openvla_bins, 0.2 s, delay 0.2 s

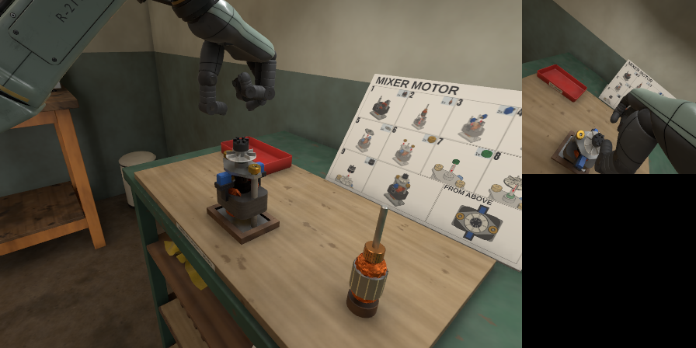R -39 -100 482, -2 90 43, 79 -25 56, 23, tips 22 27 128, 22 86 130, 8 53 90, -13 49 80. Camera 350, 2 -90 -43

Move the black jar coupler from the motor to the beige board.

130 142 134 128 128 129 52 128 128 128 128 128 128 128 128 128 128 128 128
